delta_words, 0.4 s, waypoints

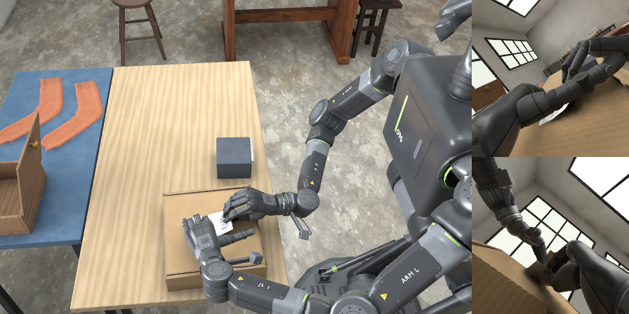R -21 988 703, -89 43 -15, -41 -90 -14, 0, tips 15 41 124, 21 52 125, 4 51 125, -13 49 121, -28 49 109. L -80 1012 666, -11 84 54, 32 54 -78, 44, tips 123 -19 41, 21 -77 125, 4 -78 125, -13 -78 121, -29 -103 103. Base. Camera 1088, 0 73 69, 100 0 0

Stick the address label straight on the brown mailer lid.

R right 0 tipaway 0t500510496i499493497m500496498r501499499l500501500 L left 1 down 6 away 4 open 1t500500500i500500501m500500500r500500500l501498500 B500500500
